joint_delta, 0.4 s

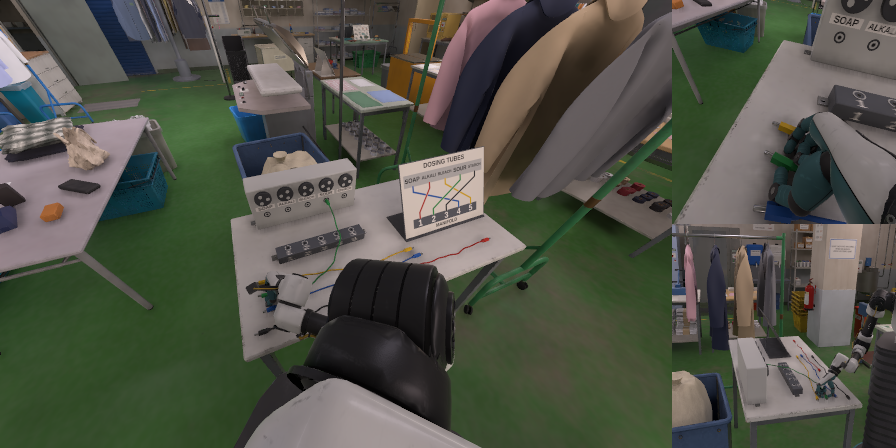R joints -21 15 113 -8 -52 74, 372 -319 817, 34 30 -89, 63 -78 -3, 9, tips 18 29 106, 18 64 107, 6 43 74, -10 40 66, -22 39 60. Torso joints 408. Base. Head -67 45. Camera 25 -79 1514, 27 -65 -71, -92 -39 1

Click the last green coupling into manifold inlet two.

R498496495493508500499t499503500i500498500m500500500r500500500l500500501 B500500500
